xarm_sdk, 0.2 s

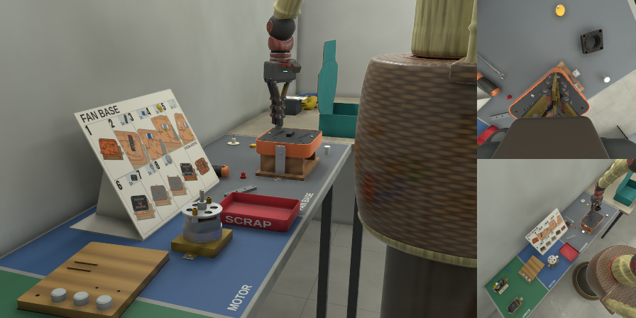R 549 -336 129, 0 0 -100, -47 -88 0, 0. Base. Camera -88 995 414, 49 -83 -27, -86 -51 0
arm.set_servo_cartesian([549.3, -336.2, 128.5, 180.0, -0.1, -27.8])
arm.set_gripper_position(0)
base.move(0.0, 0.0, 0.0)

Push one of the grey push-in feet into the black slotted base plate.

arm.set_servo_cartesian([549.5, -334.6, 121.8, 180.0, -0.1, -27.7])
arm.set_gripper_position(155)
base.move(0.2, -0.1, 0.0)
